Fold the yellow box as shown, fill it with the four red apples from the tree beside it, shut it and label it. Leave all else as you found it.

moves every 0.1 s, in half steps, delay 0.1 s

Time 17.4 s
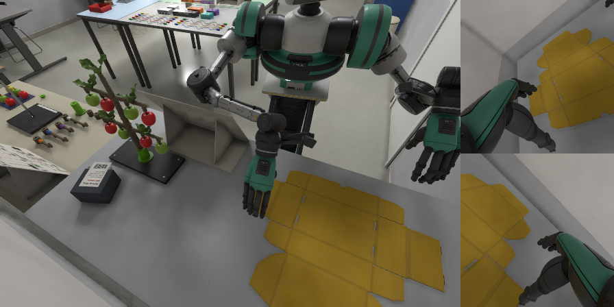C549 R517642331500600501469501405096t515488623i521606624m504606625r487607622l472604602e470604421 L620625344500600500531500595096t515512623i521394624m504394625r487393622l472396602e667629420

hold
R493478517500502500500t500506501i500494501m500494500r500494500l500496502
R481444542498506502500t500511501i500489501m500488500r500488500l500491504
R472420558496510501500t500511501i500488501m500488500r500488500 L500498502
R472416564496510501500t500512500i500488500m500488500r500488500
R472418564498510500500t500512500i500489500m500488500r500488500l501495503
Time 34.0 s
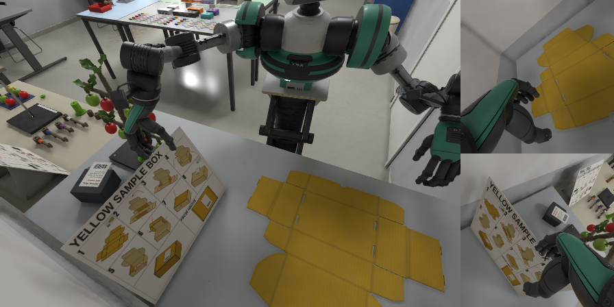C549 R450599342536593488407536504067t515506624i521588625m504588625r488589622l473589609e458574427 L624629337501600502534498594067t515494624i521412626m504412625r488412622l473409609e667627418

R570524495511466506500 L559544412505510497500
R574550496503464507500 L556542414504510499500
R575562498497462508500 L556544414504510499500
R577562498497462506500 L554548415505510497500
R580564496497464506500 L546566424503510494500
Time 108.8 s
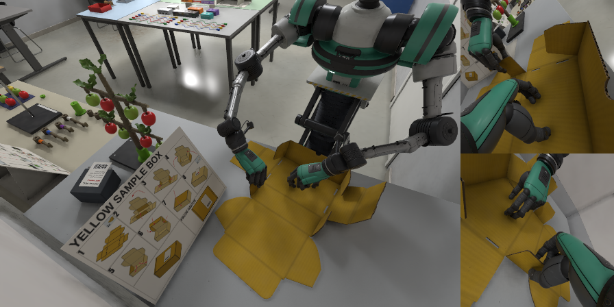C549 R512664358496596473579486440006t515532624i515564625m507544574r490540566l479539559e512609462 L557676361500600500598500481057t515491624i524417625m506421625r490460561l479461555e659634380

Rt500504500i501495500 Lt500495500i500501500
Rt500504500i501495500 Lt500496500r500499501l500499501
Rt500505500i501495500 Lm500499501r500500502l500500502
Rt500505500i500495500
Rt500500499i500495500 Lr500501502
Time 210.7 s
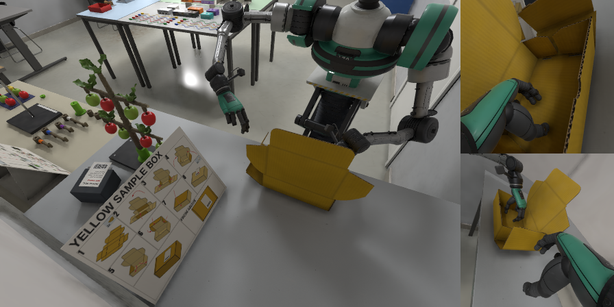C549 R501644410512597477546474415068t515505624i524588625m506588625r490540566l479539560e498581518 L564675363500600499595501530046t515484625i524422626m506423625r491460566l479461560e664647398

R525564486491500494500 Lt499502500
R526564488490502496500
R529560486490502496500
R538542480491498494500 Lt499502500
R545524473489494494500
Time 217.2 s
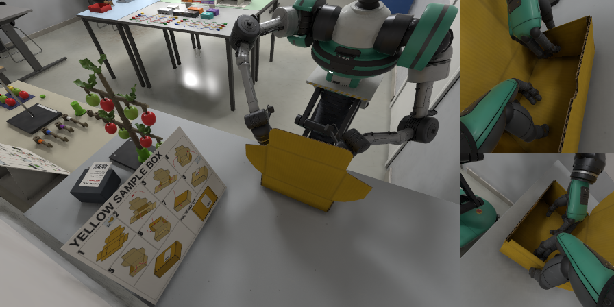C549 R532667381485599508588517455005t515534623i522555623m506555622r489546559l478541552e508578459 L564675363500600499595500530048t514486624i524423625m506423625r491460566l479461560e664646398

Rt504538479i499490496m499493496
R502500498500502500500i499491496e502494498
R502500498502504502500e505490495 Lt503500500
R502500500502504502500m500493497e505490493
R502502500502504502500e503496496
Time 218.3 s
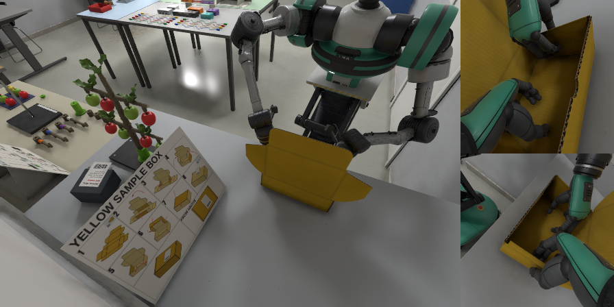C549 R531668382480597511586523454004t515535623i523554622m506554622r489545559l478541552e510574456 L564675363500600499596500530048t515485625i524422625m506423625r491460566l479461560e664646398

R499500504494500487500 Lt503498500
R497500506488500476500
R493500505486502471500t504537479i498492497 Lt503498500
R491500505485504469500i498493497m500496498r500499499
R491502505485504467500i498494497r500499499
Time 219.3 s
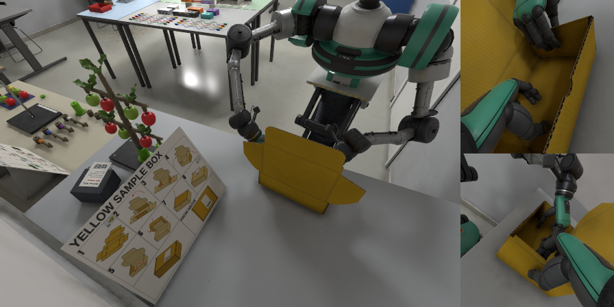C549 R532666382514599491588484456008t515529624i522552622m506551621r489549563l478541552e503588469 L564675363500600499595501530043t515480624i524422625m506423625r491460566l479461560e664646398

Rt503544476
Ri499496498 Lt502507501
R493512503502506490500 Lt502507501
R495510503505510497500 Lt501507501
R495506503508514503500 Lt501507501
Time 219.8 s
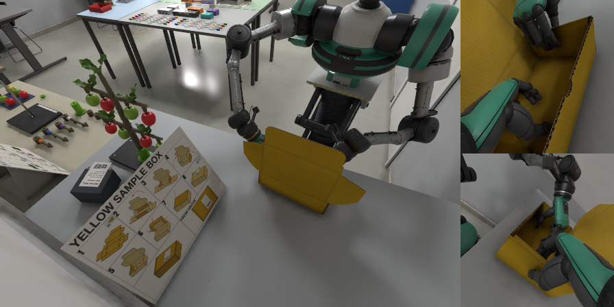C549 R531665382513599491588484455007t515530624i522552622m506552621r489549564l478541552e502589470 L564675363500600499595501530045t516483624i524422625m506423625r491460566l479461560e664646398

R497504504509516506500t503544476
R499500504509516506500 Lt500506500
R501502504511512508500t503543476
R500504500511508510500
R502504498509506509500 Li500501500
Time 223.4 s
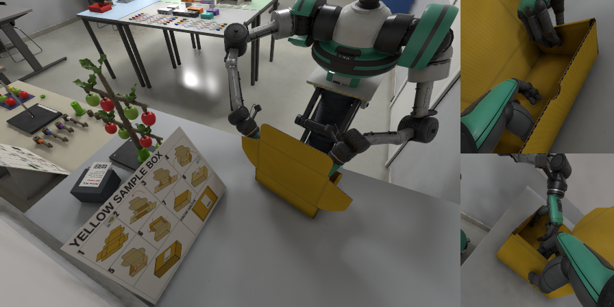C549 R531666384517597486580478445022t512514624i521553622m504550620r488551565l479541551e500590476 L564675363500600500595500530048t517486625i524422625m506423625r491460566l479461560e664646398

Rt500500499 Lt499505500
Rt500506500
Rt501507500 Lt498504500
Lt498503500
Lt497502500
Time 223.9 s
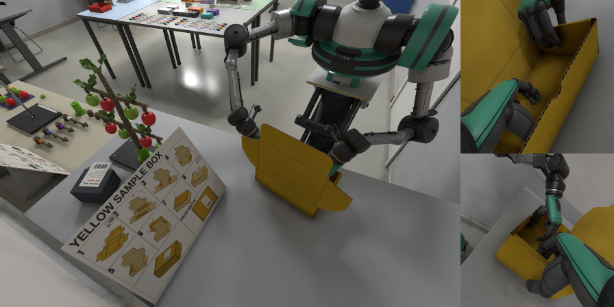C549 R531666383518597486580477444023t512513624i522552623m505550619r488551565l479541551e500590477 L564675363500600500595500530049t517486625i524422625m506423625r491460566l479461560e664646398

hold
Rt500501500 Lt496502500
Lt496501500
Ri499500501m499503504 L500504500500500500500
hold
Ri499500501m499503504 Lt496500499
Ri500502502m500502503
Lt496499499i500501500
Lm500499500
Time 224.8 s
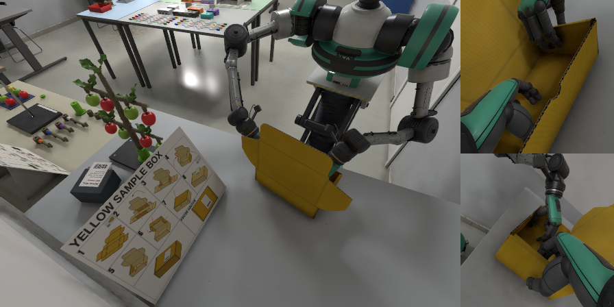C549 R531666384519597486580477444023t513516624i521553624m504554624r488551565l479541551e500590477 L564676363500600500595500530048t514486624i524422625m506423625r491460566l479461560e664646398

Lt500499500
hold
Lt501499500
hold
Lt502498501
hold
Lt503498501
L500504500
Lt502500500
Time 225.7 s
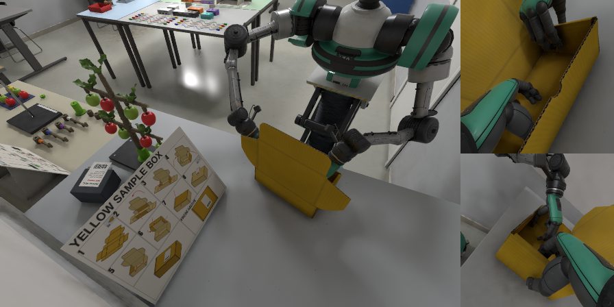C549 R531667384519597486579477444024t513516624i521554626m504554626r488551565l479541551e500591477 L564675363500600500595500530045t515483625i524423625m506422625r491460566l479461560e664646398

R498504502500500498500
hold
R498502502500502498500 Lt500501500i500499500
R497498504500508500500
R497492508502514500500 Lt500502500
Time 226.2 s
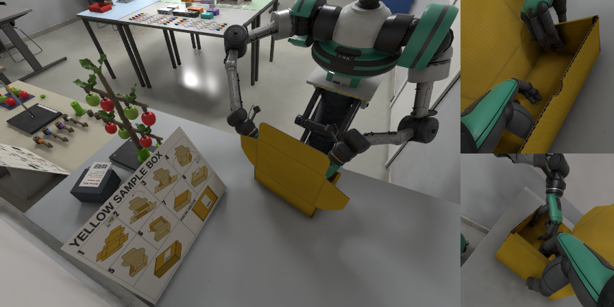C549 R531667384519597486579476443024t513516624i521554626m504554626r488551565l479541551e500591477 L564676363500600500595500530045t516483624i524423625m506422625r491460566l479461560e664646398

R496488512502518502500
R496488512500518502500 Lt499502500
R497492508498512498500 Lt498502500
R497500504 Lt498503500
R500502502497500495500
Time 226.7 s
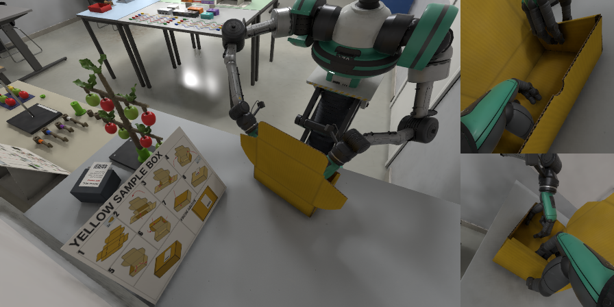C549 R530664386517597484571477433024t513516624i521554626m504554626r488550565l479541551e498587482 L564676363500600500595500530046t516483624i524422625m506422625r491460566l479461560e664646398

R500504502 Lt498503500
R500510502 Lt497503500
R500516500
R500522502
R500528502
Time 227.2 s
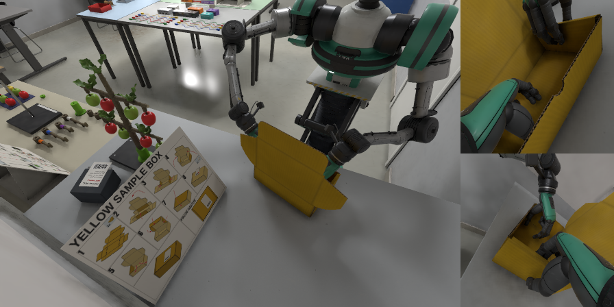C549 R530665386518597482571474434024t513516624i521554626m504554626r488550564l479541551e498589483 L564676363500600500595500530046t515483624i524422625m506422625r491460566l479461560e664646398

R499534504504500499500r500501501 Li500501500
R499538504506500499500
R499540504508500501500 Lt498504500
R499540504510500502500
R499540506512500502500
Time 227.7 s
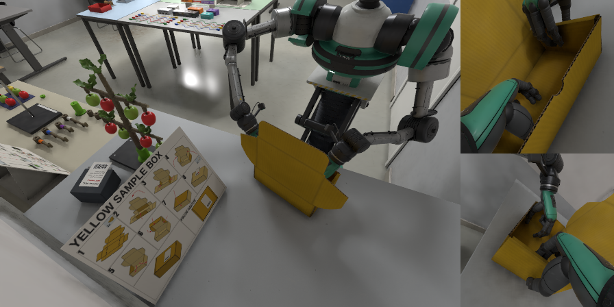C549 R530666385515597481571476434024t513516624i521554626m504554626r489549563l479541551e498589482 L564676364500600500595500530046t514483624i524422625m506422625r491460566l479461560e664646398

R499540506514500502500
R499540504514500500500 Lt500504500
R499540504514500500500
hold
hold
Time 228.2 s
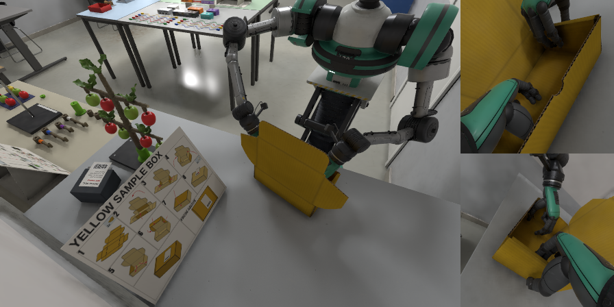C549 R530666385509599485572483433024t513516624i521554626m504554626r489548562l479541551e499585479 L564676364500600500595500530046t514484624i524422625m506422625r491460566l479461560e664646398

Lt501504500
hold
Lt501504500
Lt501504500
R499536506t502507501i502498500m502498500r501492504l500498508 L500498498t501504501
R499530508511500496500t502509501i503496500m502496500 L500462498i499501500
R499520508t502509501i502496500 L498422498
R498508510509500497500t501509500 L498400498t501501500i500499500
R500502510509500497500t501505499i500498499 L498400500t500498499i501499500
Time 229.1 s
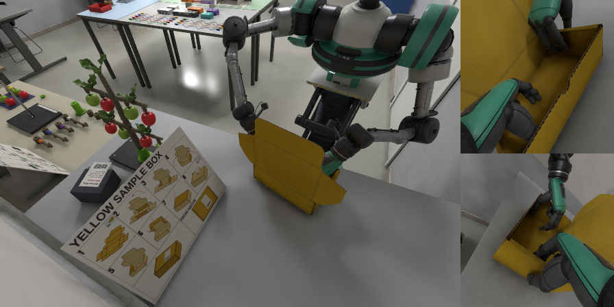C549 R530666385509599488572485432013t514523625i524552626m506551626r490542560l479539559e499584479 L564668363500600500595500530050t515488625i523423625m506422625r491460566l479461560e663645396

R503494509506500499500t501514497i498494498m500495497r500499504l500500499 L500400502t500497499
R503490507504500499500t503527491i496488495m499488493r500500501l500500498 L506402499500502500500
R501492504504500501500t505540482i494481490m498482488r500500497l501500497 L536420492499510506500
R500494502506500503500t505541479i494478488m498481487 L567440484498520514500t500499500
R502496500505500505500t505542479i494477488m497479487r500500497l501501498 L586452481499524518500
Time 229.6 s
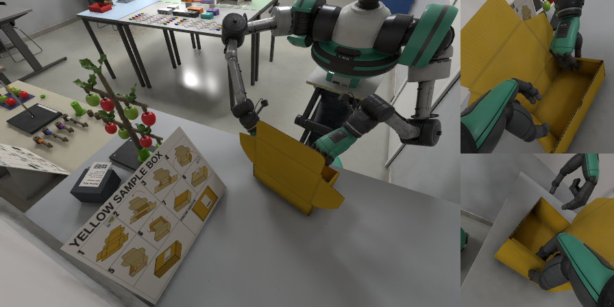C549 R530664387508599492572488432004t515530624i522549625m506549625r490541563l478539558e499581479 L567642363498600499596503527047t515485624i524422625m506422625r491460566l479461560e659640388

R500496498503500505500t505541479r500500497l501501498 L589452478499526520500e571496513
R500500500503500505500l500500498 L589454478497526518500e562496518
R498500502503500505500t505542478r500501497l500500498 L580458480497524516500
R500498500504500503500 L551474488498516510500
R500500500i493479489r500501498l500501498 L519492495
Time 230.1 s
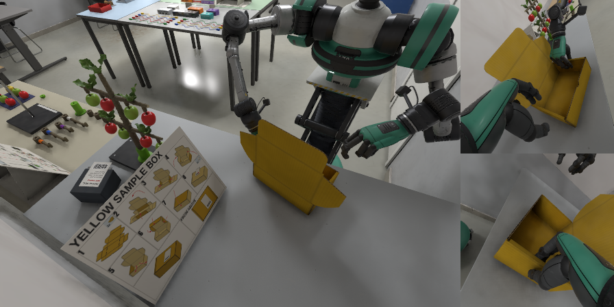C549 R530664387504600496573494431003t515530624i523548625m506548625r490541559l479540554e499578477 L589629357480598499598520505047t515484624i524422625m506422625r491460566l479461560e676639390

hold
Rr500501498l500501498
hold
hold
R502500502
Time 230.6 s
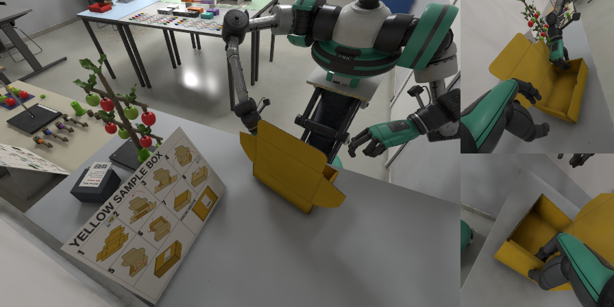C549 R529664387504600497573495431003t515530624i523547625m506548625r490542556l478541551e500578476 L591628356479598499598521502047t515484624i524422625m506422625r491460566l479461560e677639391

hold
hold
hold
R500498498500494500500
R501498494500488500500
R502500490500486500500
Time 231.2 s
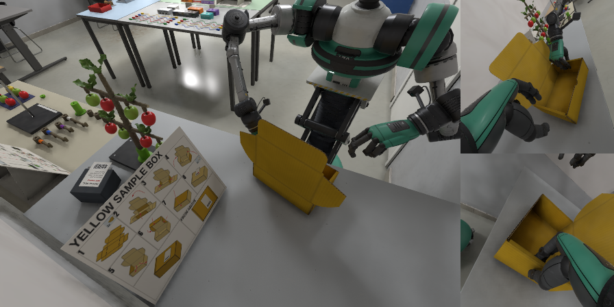C549 R530664387504600497574495433003t515530624i523547625m506547625r490542556l478541551e500578476 L591628356479598499598521502047t515484624i524422625m506422625r491460566l479461560e677639391

R502500490500486500500
R502500490500484498500
R502498490500484498500
R502500490500486500500
R502500490500486500500
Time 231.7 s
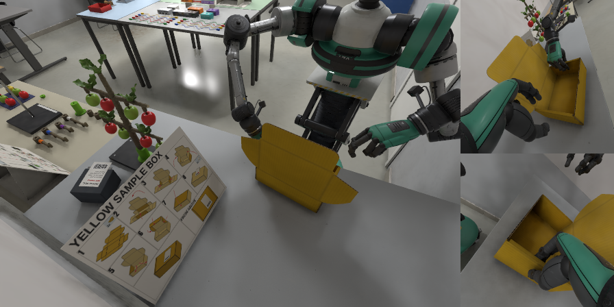C549 R530664385505600497582494443003t515530624i523548625m506547625r490542556l478541551e501581472 L591628356479598499598521502047t515484624i524422625m506422625r491460566l479461560e677639391

R502498490500486500500
R504498490500486500500
R502500490500486500500
R502500490500486500500
hold
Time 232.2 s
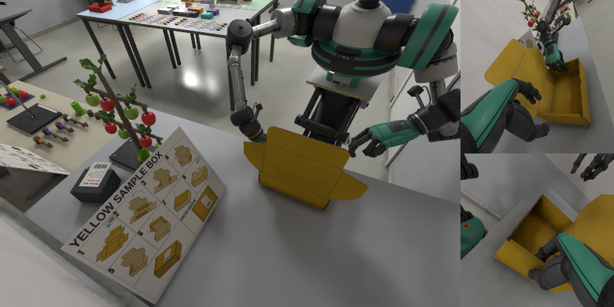C549 R530664382505600498589494455003t515530624i523548625m506547625r490542556l478541551e503584467 L591628356479598499598521502047t515484624i524422625m506422625r491460566l479461560e677639391

R502500498500496500500
hold
hold
R500498500
hold
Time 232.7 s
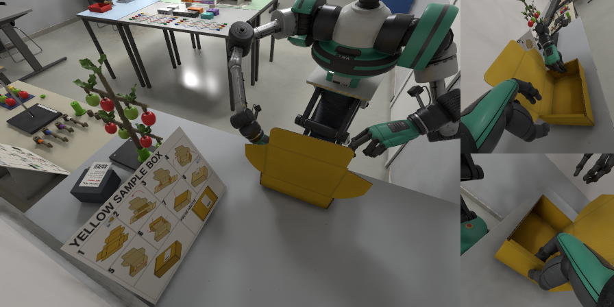C549 R530664381505600498591494458003t515530624i523548625m506547625r490542556l478541551e504584465 L591628356479598499598521502047t515484624i524422625m506422625r491460566l479461560e677639391

R498498500
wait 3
Rt502524492i497490495m498490494
Rt500499500i500501500m500499500
Rm500501500
Rt499499499i500501500
Rt500499499i500502500m500502499
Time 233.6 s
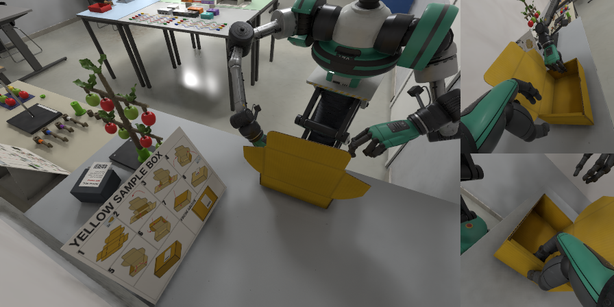C549 R530664381505600498591494458007t516527625i523549625m507549625r490542556l478541551e504584465 L591628356479598499598521502047t515484624i524422625m506422625r491460566l479461560e677639391

Rt500499499i500502500m500503499
Rt500495500i500512500m499513500r500500503l500499501
Rt500492500i500515500m500519500r500499504l501498505
Rt500488501i500520501m499521501r500497504
Rt500489500i500519500m499517500r500499505
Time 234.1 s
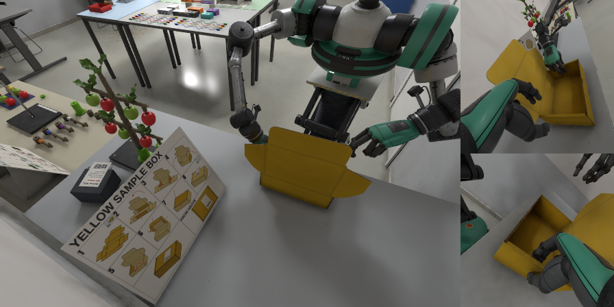C549 R530664381505600498591494458022t515522624i524559625m507560625r490542558l478540553e504584465 L591628356479598499598521502047t515484624i524422625m506422625r491460566l479461560e677639391

Rt500494500l500500502
Rt500499500m500505500r500500504l500500502
Rt500503500i500502500
Rr500500502l500500502
Rr500500502
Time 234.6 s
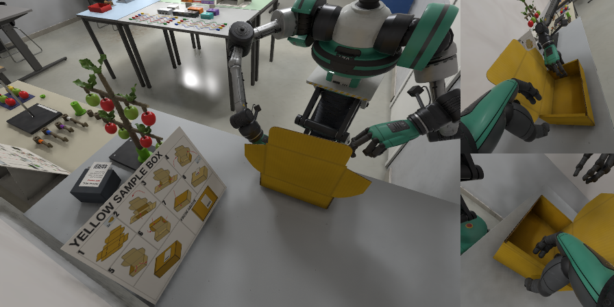C549 R530664381505600498591494458048t515514624i524578625m506578625r490540565l478539558e504584465 L591628356479598499598521502047t515484624i524422625m506422625r491460566l479461560e677639391

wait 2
Rl501500501
R500486500
R500464500
R498448502500504500500
R497444504498508498500
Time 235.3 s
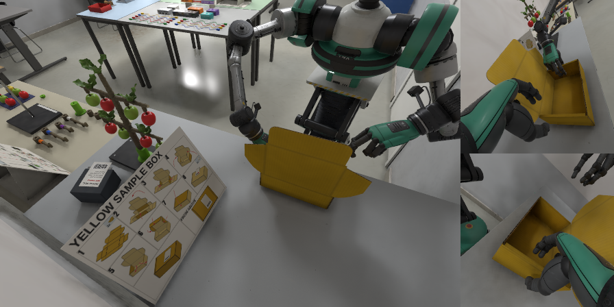C549 R530659381505600498591494458047t515516624i524578625m506578625r490540566l479539560e503581467 L591628356479598499598521502047t515484624i524422625m506422625r491460566l479461560e677639391

R494444509497514493500
R494448513495522491500
R491450517494528489500
R491450519492530489500
R492460515493522491500
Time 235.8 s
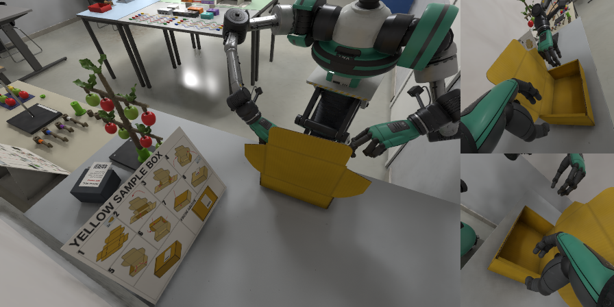C549 R529645384511599492581486442047t515516624i524578625m506578625r490540566l479539560e499575480 L591628356479598499598521502047t515484624i524422625m506422625r491460566l479461560e677639391

R497480508
R500496502500502498500
hold
hold
hold
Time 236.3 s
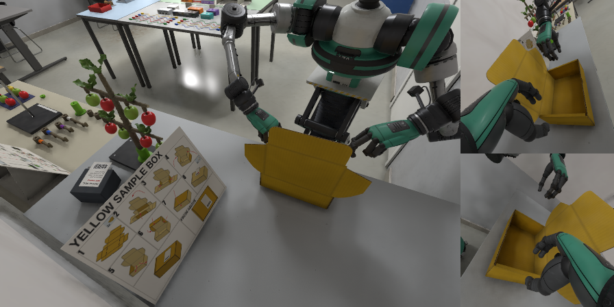C549 R528641385514598489576483437047t515516624i524578625m506578625r490540566l479539560e498574483 L591628356479598499598521502047t515484624i524422625m506422625r491460566l479461560e677639391

R489492508493512493500t500497500i500503500m500503500e494500527 L536510479500488500500
R479486519486524488500t500495500i500505500m500505500e488506561 L572522457500478500500
R476484525482530485500m500505500e488516575 L587528449500474500500
R476482523480530485500e492518574 L587524449500472500500
R476488525482530483500 L587530449500472500500
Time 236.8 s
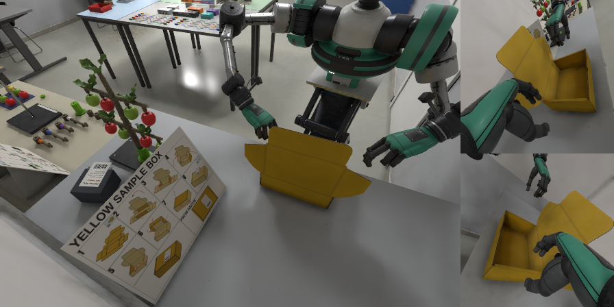C549 R524638389519595476562470428056t515511624i524582625m506582625r490540566l479539560e496576497 L605633347479598496596521517047t515484624i524422625m506422625r491460566l479461560e686640399

R474486522482530483500 L586530445500472500500
R475484520482530485500 L586528445500472498500
R476486523482528485500 L585528447500474498500
R478484523480528485500 L585528447500472500500
R478484521480530485500 L581526450500474500500
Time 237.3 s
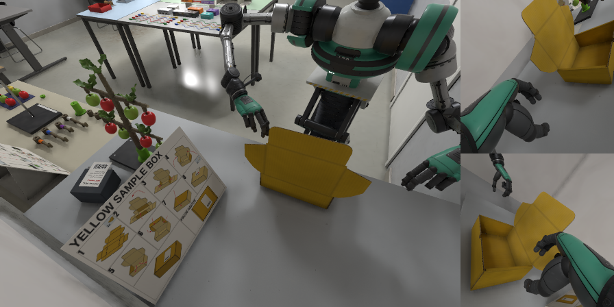C549 R517634394523586455535450421057t515511624i524583625m506583625r490540566l479539560e498583516 L629640332480598492589521541047t515484624i524422625m506422625r491460566l479461560e692642408

R478484521482530483500 L551516470500484498500
R478486521482528483500 L518504489498494498500
R479488519482526485500
R481488517484524487500
R483488516485522490500
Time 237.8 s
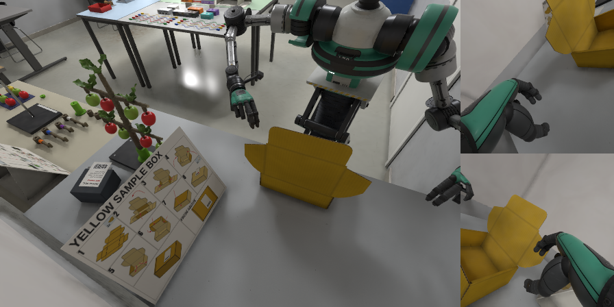C549 R512630398520575438508435424057t515511624i524583625m506583625r490540566l479539560e501588527 L638643327482598490584521550047t515484624i524422625m506422625r491460566l479461560e693642409

R484488514487520490500e514512525
R484490512487520490500 Le494502501
R484488512487520490500
R483492516488522488500
R479488517486524488500
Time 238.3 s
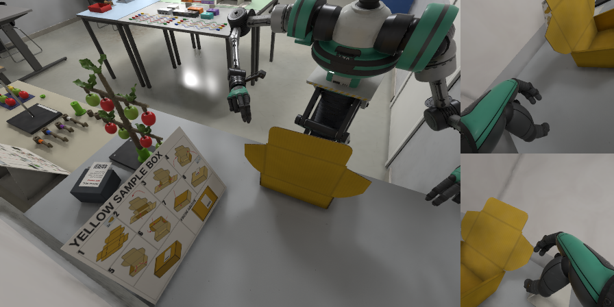C549 R507626402514565425486427433057t515511624i524583625m506583625r490540566l479539560e506591535 L637643327482598490584521550047t515484624i524422625m506422625r491460566l479461560e692642409

R477488515484528487500
R474488510482530487500
R475490506482530485500
R475488504482530485500
R475488506482530485500
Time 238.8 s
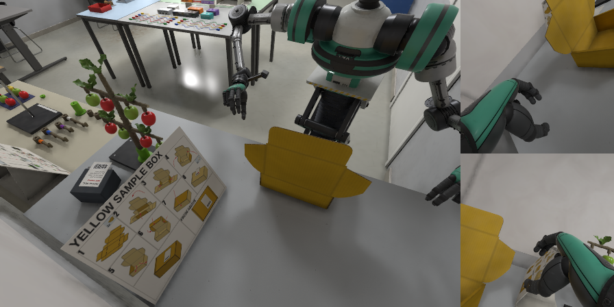C549 R501623405502553415463421450057t515511624i524583625m506583625r490540566l479539560e507590537 L637643327482598489584521550047t515484624i524422625m506422625r491460566l479461560e692642409

R475486506482530485500
R477486504482530485500
R477486504482530485500
R477488504482530485500e504540490
R477486504482530485500e506546487
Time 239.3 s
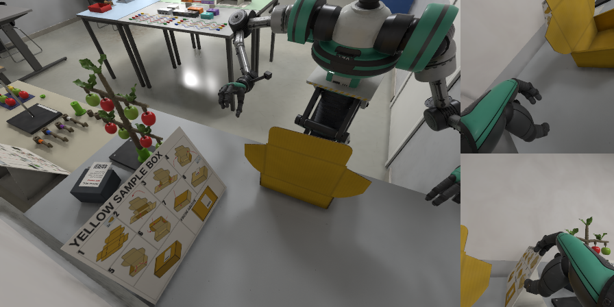C549 R493618406482538409440423480057t515511624i524583625m506583625r490540566l479539560e507598535 L637643327482598489584521550047t515484624i524422625m506422625r491460566l479461560e692642409

R477486504482530485500
R477486504482530485500
R477486502482530485500
R477486502482530485500
R477486502482530485500
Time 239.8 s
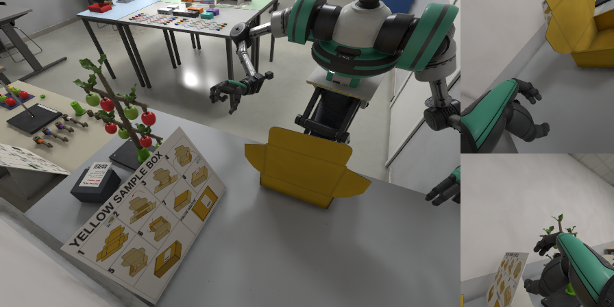C549 R486615407464528411429430507057t515511624i524583625m506583625r490540566l479539560e508608531 L637643327482598489584521550047t515484624i524422625m506422625r491460566l479461560e692642409

R477484502482530485500
R477484502482530485500
R477486502482530485500
R476486500482530485500
R476484500482530485500
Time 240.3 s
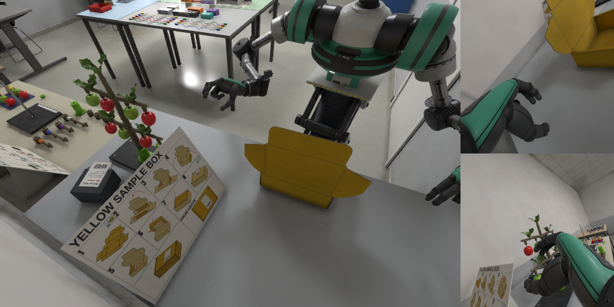C549 R479611409444520420426445538057t515511624i524583625m506583625r490540566l479539560e511621521 L637643327482598489584521550047t515484624i524422625m506422625r491460566l479461560e692642409

R475484502480532485500
R478484500482530485500e512530437
R486488500488520488500e505516454
R494494501495510495500
hold
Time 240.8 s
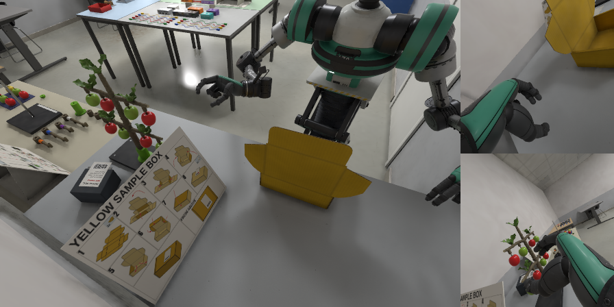C549 R473607409428518433432462563057t515511624i524583625m506583625r490540566l479539560e514630506 L637643327482598489584521550047t515484624i524422625m506422625r491460566l479461560e692642409

hold
hold
hold
B500498501
B502490505
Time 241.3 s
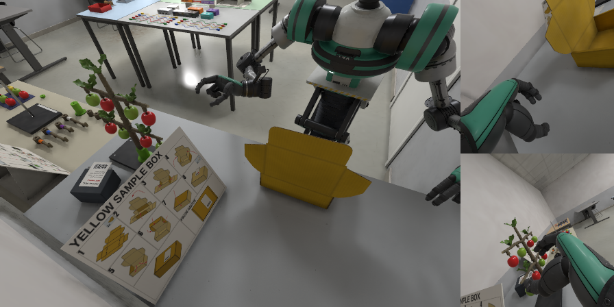C549 R472607409427517434433463565057t515511624i524583625m506583625r490540566l479539560e514630506 L637643327482598489584521550047t515484624i524422625m506422625r491460566l479461560e692642410

B504477513
B507463521
B509452527
L491496505 B511445530
B512442532
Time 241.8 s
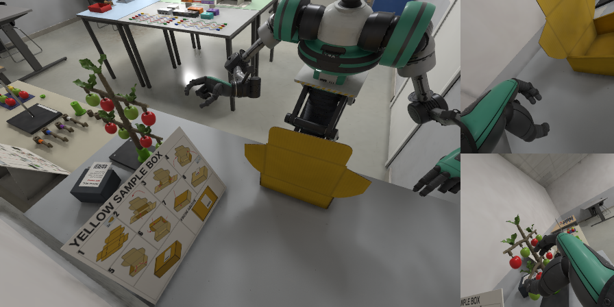C549 R461607407431517429429463560057t515511624i524583625m506583625r490540566l479539560e499631506 L631643337483598488581521555047t515484624i524422625m506422625r491460566l479461560e682642420

B512443532
B510448530
B508456524
B506468517
B503483509
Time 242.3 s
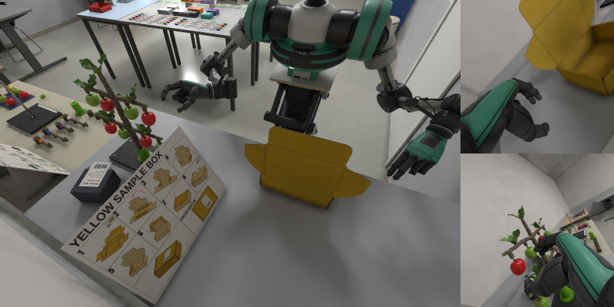C549 R443607403439517423423463552057t515511624i524583625m506583625r490540566l479539560e470630505 L620643350484598486574521564047t515484624i524422625m506422625r491460566l479461560e662642440

hold
hold
hold
hold
hold
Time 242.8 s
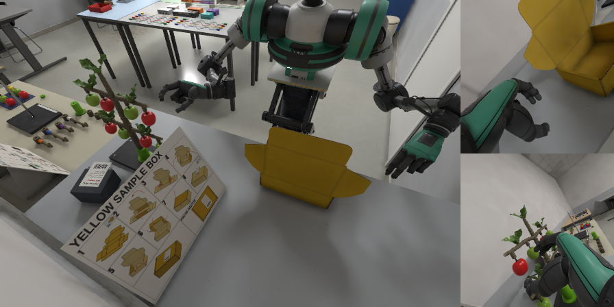C549 R442607402440517422423463551057t515511624i524583625m506583625r490540566l479539560e466630504 L620643351484598486574521564047t515484624i524422625m506422625r491460566l479461560e658642442

hold
hold
R499498496
R477502476
R457508455
